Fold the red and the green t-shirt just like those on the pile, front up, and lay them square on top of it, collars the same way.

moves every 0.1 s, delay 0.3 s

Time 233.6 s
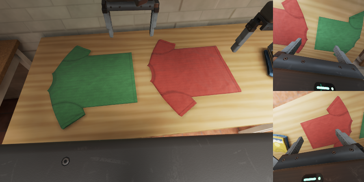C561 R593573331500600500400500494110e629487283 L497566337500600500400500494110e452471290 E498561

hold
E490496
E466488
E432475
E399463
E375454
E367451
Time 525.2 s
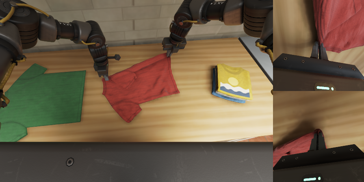C560 R548641394497597522599500512003e582544335 L457658362501600493512493401005e420553332 E500560

R501512499
R501513497498499500500
R501512495497500500500
R502512493497500500500
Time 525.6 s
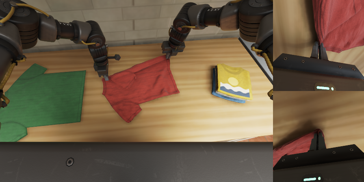C560 R548647395497597523599500512003e582548335 L457658362501600493512493401005e420553332 E500560

R502512490497500499500
R503511489497500499500
R503511488497500500500
R504510488497500500500
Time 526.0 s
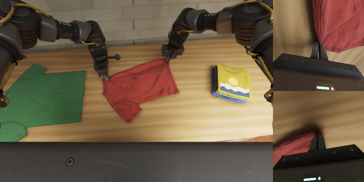C560 R549652392497598520599500512003e581551335 L457658362501600493512493401005e420553332 E500560

R503508489497500500500
R502506491
R501504494498500500500
R501502496
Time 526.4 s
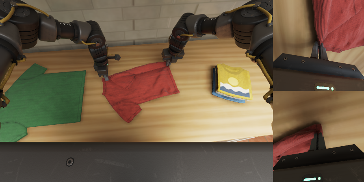C560 R550656388498599516599500512003e582554335 L457658362501600493512493401005e420553332 E500560

hold
hold
hold
hold
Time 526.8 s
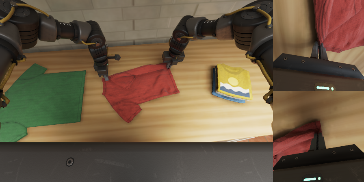C560 R551657386498599514599500512003e583554335 L457658362501600493512493401005e420553332 E500560

hold
R500500500500500500510 L500500500501500500490
R500501500499500500504
R500502500499500500506 L500501500502500500510
R501502500499499499500 L500501501502500501505
R502502499498499499507 L500502501502500501510
R502501499498500500500 L500501502502500500500
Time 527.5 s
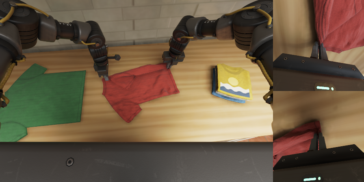C560 R550658386498599513599501512005e582554335 L457658362501600493512493401005e419553332 E500560

R503502500498500500504 L500501502502500500510
R503501500498500500500 L500500503502500500500
R503501500498500500505 L500501503502500500505
R503501501498500500500e498505500 L499501503502500500500
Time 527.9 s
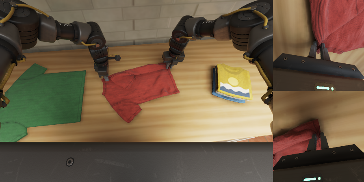C560 R551658386498599511599500512019e581555335 L456659362501600496512496401019e419553332 E500560

R504501501498500499500e497506500 L500500503502500500500
R505500501 L500500505
R507499501499500500500 L499499507
R510500502498500500500 L499500509
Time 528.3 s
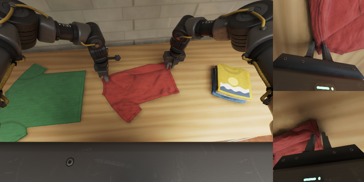C560 R552659386499600508599500513024e580557335 L456659364500600499512499401024e419553332 E500560

R512500503498500500503 L499499511
R512500503 L499500513
R512500502499500500500 L498500512
R509500502 L499500509
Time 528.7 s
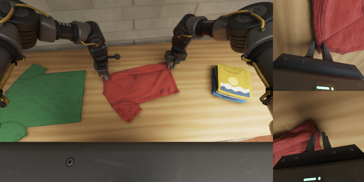C560 R556659387499600506599500512024e580557335 L456659367501600500512500401024e420553332 E500560

R507499501499501500500e502505499 L500499506500500500505
R504495499499506500500e504503499 L501495503
R503491496498511500504 L501491500501500501508
R502484492498513500500 L504484497
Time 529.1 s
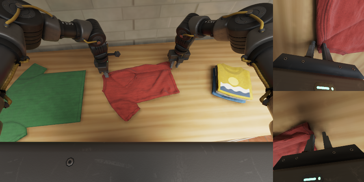C560 R560659388499600504599500513027e581558335 L455659371501600500512499401024e423554332 E500560

R501479490498513500507 L506479495500500500503
R501476488499514500500 L507476494
R501478487499514500500 L508477493
R501482488499514500500 L508482492
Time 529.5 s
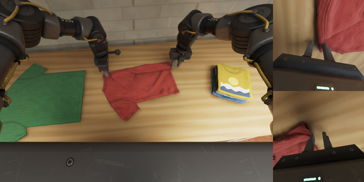C560 R561654386499600502600501498034e585555334 L457655371500600500512500401035e422550332 E500560

R500486488498514500500 L508486491
R500489488499515500500 L508489489
R499489488499516500500 L508489488500500500503
R500490487500516500500 L508490485
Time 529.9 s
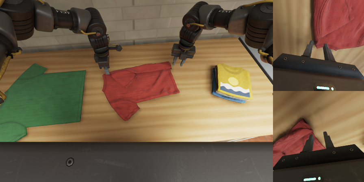C560 R561646381500600501598500479034e591551333 L460646368500600500512500401035e421544332 E500560

R499490486500516500500 L509490483
R499491486500515500500e512492497 L510491480
R498492486500515500500e509489497 L510492479
R499493485499515500500e509491497 L510493477
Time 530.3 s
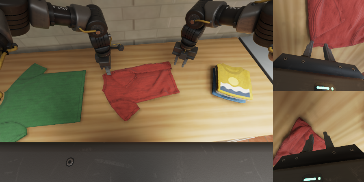C560 R561642376500600501591500458034e597549332 L463642363500600500512500401038e420541332 E500560

R498493484499516500503e511494497 L511493475
R498493484500516500500e508493496 L512493472
R498495483500516500500e509491496 L513494470
R498496482500515500500e509493496 L513495469
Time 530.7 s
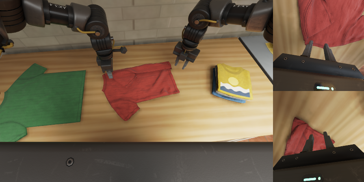C560 R561639370500600500580500440034e601546330 L467639354500600500512500401038e420539332 E500560

R497496482500515500500 L512497468
R497497484499514500500 L511497471
R498499487499512500500 L510499474500500500503
R498500491500508500500 L507499482
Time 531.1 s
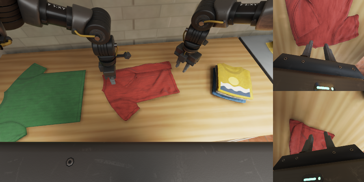C560 R560636364500600501565500424037e604543329 L473636343500600500512500401038e421537332 E500560

R498500494500504500500e502495499 L504500488
R499500497500502500500 L502500495
hold
hold
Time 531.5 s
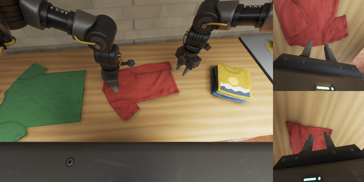C560 R559636359500600501553500415037e606543328 L476636333500600501512501401041e423537332 E500560

hold
hold
hold
hold
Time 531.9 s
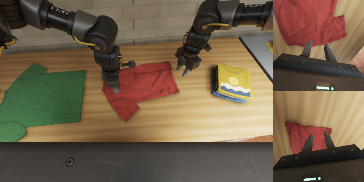C560 R559635358500600500552500415037e606542328 L477635333500600500512500401041e423537332 E500560

R500500499 L500501499
R500501498500501500500 L501501498500499500500
R500502496500502500500 L503503496
R499504495500504500500 L504504494500498500500
R499505493500505500500 L506506491500498500500
R499507492500506500500 L507507490500497500500
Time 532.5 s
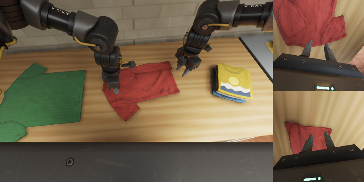C560 R559636358500600500551500414037e606542328 L477636332500600500513500401041e424538332 E500560

R500508490500507500500 L508509488499497500500
R500509490500507500500 L507510487500497500500
R499509491500507500500 L507510486500496500500
R498510492500507500500 L507510485500496500500
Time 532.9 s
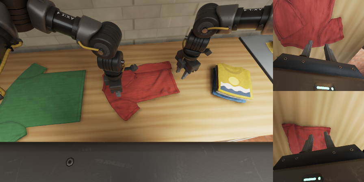C560 R559638355500600500544500410037e607544328 L480639328500600500517500401041e427540333 E500560

R498510492500508500500 L507511486500496500500
R499510493500508500500 L506511486500497500500
R499510494500508501500 L506511486500498500500
R499511494500507500500 L505511486
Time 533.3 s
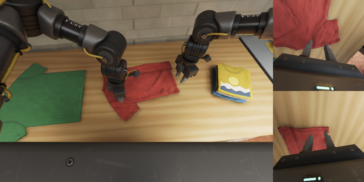C560 R558642351500600500534500406037e608547327 L483643323500600500522500402041e431545334 E500560

R499511495500505500500 L505510486500499500500
R498511496 L504511485
R498512497500501500500 L504511485
R499512497 L504511486
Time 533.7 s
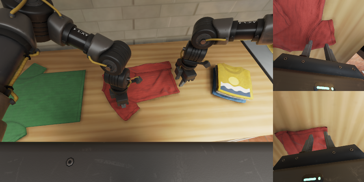C560 R558647349500600500525500403037e608551327 L485647317500600500524500403041e435549334 E500560

R499512498 L504510487e508508500
R499511498 L503509488e509508499
R499509499 L502508489e507508499
R499507499 L501507491e506507499
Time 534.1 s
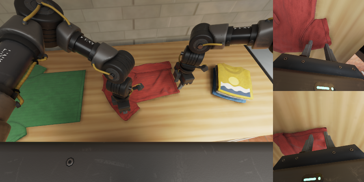C560 R558652348500600500524500403037e607555327 L487652312500600500524500403041e438554334 E500560

R499505500 L501504495
L501502497
hold
L500500499
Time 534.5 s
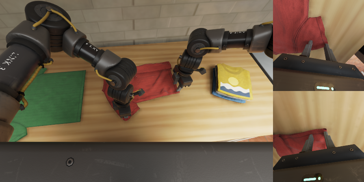C560 R557655347500600500524500403037e606557327 L487655308500600500524500403041e441557333 E500560

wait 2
R500501499 L500501500
R499503499 L500503500
R499505499 L499505499
R499505500 L498506499
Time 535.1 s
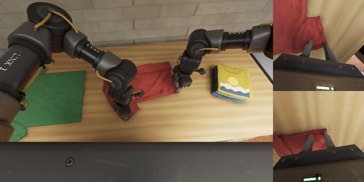C560 R557656347500600500524500403037e606557327 L488656308500600500524500403041e441557333 E500560

R499506499 L498506499
R498507499 L499506500
R498507499 L499507500
R498506499 L499507499
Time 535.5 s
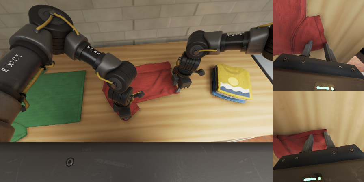C560 R557658347500600500524500403037e606559328 L487658307500600500524500403041e441559333 E500560

R499505499 L499505499
R499503500500500500497 L499503499
L499501500500500500497
R499501500
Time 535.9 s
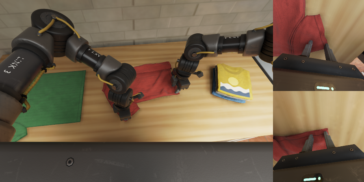C560 R556660347500600500524500403037e605561328 L487660307500600500524500403041e441561333 E500560

hold
L500501500
hold
R500501500500500500503
L500501500500500500503
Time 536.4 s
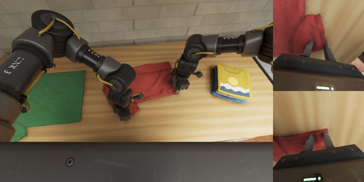C560 R556661347500600500524500403034e605561328 L487661307500600500524500403038e440562333 E500560

hold
R500501500500500500497
hold
L500501500500500500497
hold
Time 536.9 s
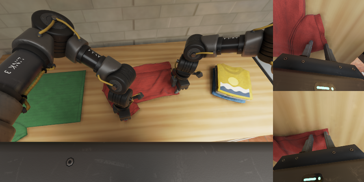C560 R556661347500600500524500403037e605561328 L487661307500600500524500403041e440562333 E500560

hold
R500501500500500501497 L500501501500500500496
R500501501 L500501502
R499501502500500500495 L499501503500500500495
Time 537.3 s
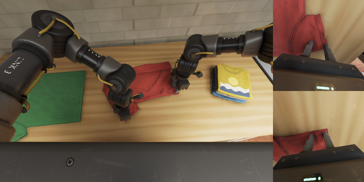C560 R556661347500600500525500403034e605561328 L487661307500600500524500403038e440562333 E500560

R499501503 L499501504
R499501503500500500495 L499501504500500500495
R499501503 L499501504
R500501503500500500496 L499501503500500500495
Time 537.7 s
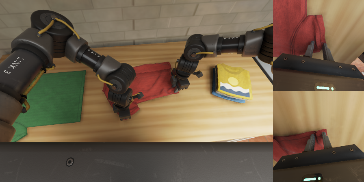C560 R556661348500600500525500403026e604561328 L486661308500600500524500403029e440562333 E500560

R500501503 L500501504
R500501504500500500495 L500501504500500500495
R499501504 L499501504
R499501503500500500497 L499501503500500500495
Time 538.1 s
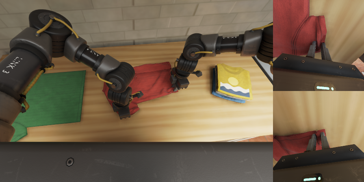C560 R556661349500600500525500403017e604561328 L486661309500600500524500403019e439561333 E500560

R499501503 L499501503
R499501503500500500497 L499501504500500500497
R499501504 L499501504
R500501503500500500503 L500501503500500500504
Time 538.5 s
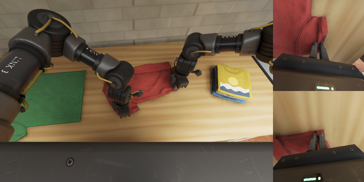C560 R555661350500600500525500403008e603561329 L486661311500600500524500403009e438561333 E500560

L500501502
hold
L500501501500500500497
R500501500500500500497
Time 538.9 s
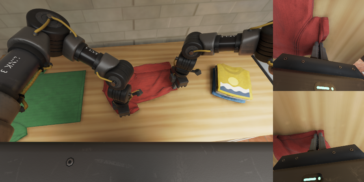C560 R555661351500600500525500403005e603561329 L486661312500600500524500403006e438561333 E500560

hold
hold
R500501501
hold
L500501500500500500504
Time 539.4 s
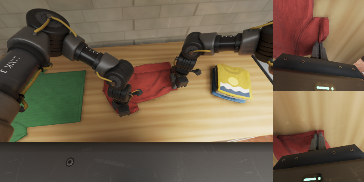C560 R555661351500600500525500403003e603561329 L486661312500600500524500403004e438561333 E500560

R500501500500500500504
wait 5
R500500499 L500500500
R500498497 L500498499
R500496496 L500496498
R500495495 L500495497
R501494493 L499494496
R501495491500501500500 L499495495
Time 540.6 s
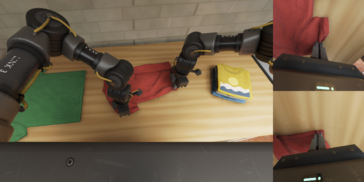C560 R555660350500600500525500403004e603561328 L486660311500600500524500403004e438560333 E500560

R501496490e504495499 L498496494
R500498489500502500500 L498498493500501500500
R500499488 L497499493500502500500
R499499487500502500500 L497500493500503500500
